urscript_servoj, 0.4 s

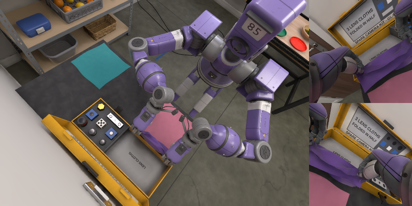R joints 106 36 -72 108 44 -86 66, 584 -86 912, 4 0 -100, 100 0 4, 0, tips 16 48 123, 20 62 125, 5 59 125, -13 56 122. L joints 105 35 -71 107 43 -87 66, 584 84 912, 4 0 -100, -100 0 -4, 0, tips 15 -49 124, 22 -64 125, 3 -62 126, -12 -56 122. Torso joints 349. Base. Camera 801 -24 1663, -44 -13 -89, -64 74 21
servoj([1.8515, 0.6265, -1.2514, 1.8770, 0.7660, -1.5075, 1.1474]) # right
rq_move(255) # right
set_thumb([0.016, 0.048, 0.123]) # right
set_index([0.020, 0.062, 0.125]) # right
set_middle([0.005, 0.059, 0.125]) # right
set_ring([-0.013, 0.056, 0.122]) # right
servoj([1.8400, 0.6182, -1.2373, 1.8739, 0.7554, -1.5155, 1.1438]) # left
rq_move(255) # left
set_thumb([0.015, -0.049, 0.124]) # left
set_index([0.022, -0.064, 0.125]) # left
set_middle([0.003, -0.062, 0.126]) # left
set_ring([-0.012, -0.056, 0.122]) # left
set_torso([0.349])
set_base([0.000, 0.000, 0.0000])

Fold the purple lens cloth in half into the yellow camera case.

servoj([1.8176, 0.5852, -1.2929, 1.7240, 0.7004, -1.3700, 1.1074]) # right
set_thumb([0.020, 0.075, 0.108]) # right
set_index([0.020, 0.046, 0.119]) # right
set_middle([0.005, 0.049, 0.122]) # right
servoj([1.8097, 0.5750, -1.2797, 1.7173, 0.6968, -1.3828, 1.1000]) # left
set_thumb([0.019, -0.079, 0.108]) # left
set_index([0.020, -0.048, 0.119]) # left
set_middle([0.004, -0.049, 0.121]) # left
set_torso([0.350])
